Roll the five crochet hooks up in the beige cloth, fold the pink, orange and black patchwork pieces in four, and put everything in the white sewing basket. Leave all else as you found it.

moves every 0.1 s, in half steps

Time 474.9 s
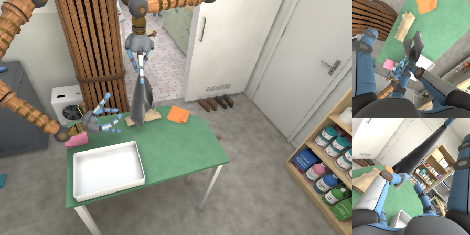C544 R438697451585491552552500415028t500476679i644500660m500524679r354500658e306631439 L469637475500600500598500518000t500499679i616500677m495488684r385500677e549558541

R503494497 L496496509499528498500
R505494497 L494496510500528500500e499506496
R508494500 L494498510500528500500e499506496
R513494503 L496498507500528500500e501508498
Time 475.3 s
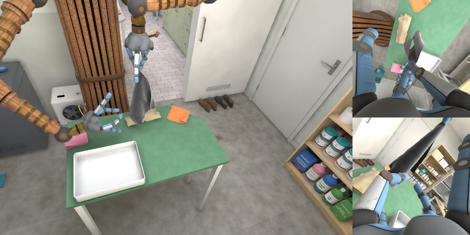C544 R440696450585491552552500415028t500476679i644500660m500524679r354500658e307630438 L469636476501600499600499493000t500499679i616500677m495488684r385500677e550559541

R519496503 L496496507500530500500
R523496502 L496496509500530500500
R526494505 L496496509500528500500
R529494507 L496496509500528500500e499504498
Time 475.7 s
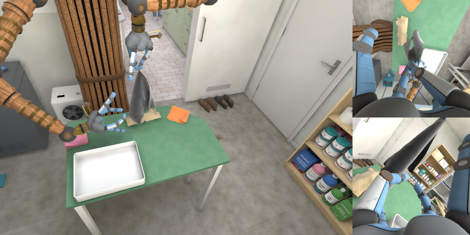C544 R445695450585491552552500415028t500476679i644500660m500524679r354500658e311631438 L468636478500600499596500471000t500499679i616500677m495488684r385500677e550561542

R529494509 L496498507500528500500e499502498
R529494507 L496498507500528500500
R528494505 L496496507500526500500
R526496505 L496496507500524500500
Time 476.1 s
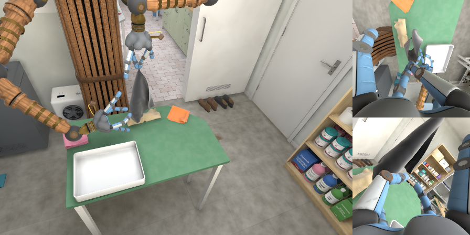C544 R452694451585491552552500415028t500476679i644500660m500524679r354500658e316632437 L468635479500600499588500452000t500499679i616500677m495488684r385500677e551561542

R520496505 L496498507500520500500
R516496504 L495498505499514498500
R509496504 L497498503499510498500
R503496503 L497498503500506500500
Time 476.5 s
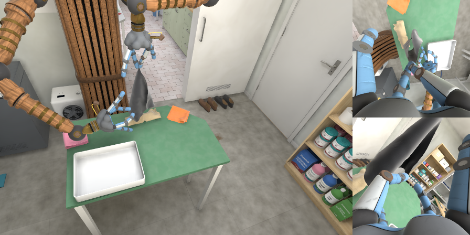C544 R456694452585491552552500415028t500476679i644500660m500524679r354500658e319632437 L468635479501600499582499443000t500499679i616500677m495488684r385500677e551562542

R501498502
L497498503500502500500
hold
hold
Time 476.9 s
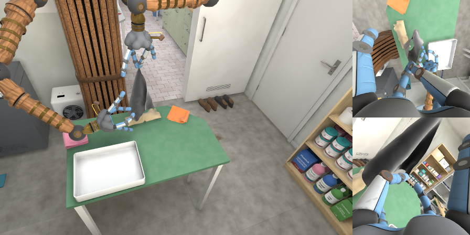C544 R456694452585491552552500415028t500476679i644500660m500524679r354500658e319633437 L468635480500600499582499442000t500499679i616500677m495488684r385500677e551563542

hold
hold
hold
hold
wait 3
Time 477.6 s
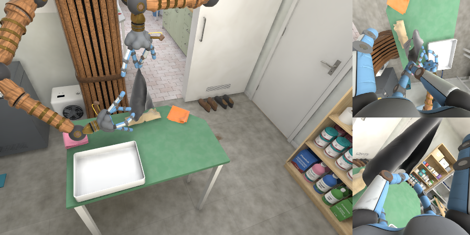C544 R456694452585491552552500415028t500476679i644500660m500524679r354500658e319633437 L468635480500600499582499442000t500499679i616500677m495488684r385500677e551563542

hold
hold
hold
hold
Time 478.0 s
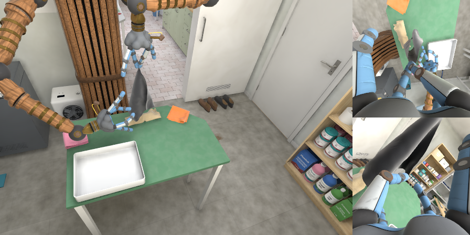C544 R456694452585491552552500415028t500476679i644500660m500524679r354500658e319633437 L468635480500600499582499442000t500499679i616500677m495488684r385500677e551563542

hold
hold
hold
hold
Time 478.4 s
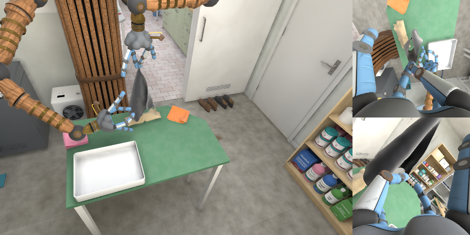C544 R456694452585491552552500415028t500476679i644500660m500524679r354500658e319633437 L468635480500600499582499442000t500499679i616500677m495488684r385500677e551563542

hold
hold
hold
hold
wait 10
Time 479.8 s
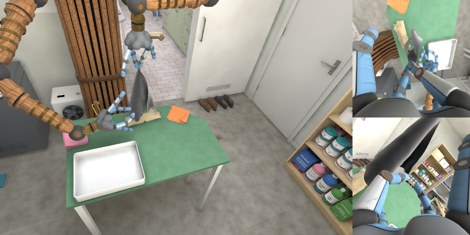C544 R456694452585491552552500415028t500476679i644500660m500524679r354500658e319633437 L468635480500600499582499442000t500499679i616500677m495488684r385500677e551563542

hold
hold
hold
hold
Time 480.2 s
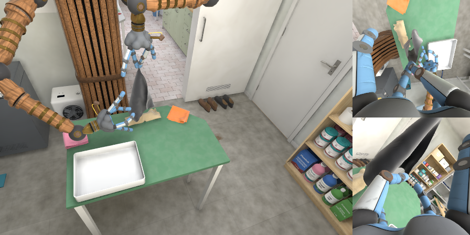C544 R456694452585491552552500415028t500476679i644500660m500524679r354500658e319633437 L468635480500600499582499442000t500499679i616500677m495488684r385500677e551563542

hold
hold
hold
hold
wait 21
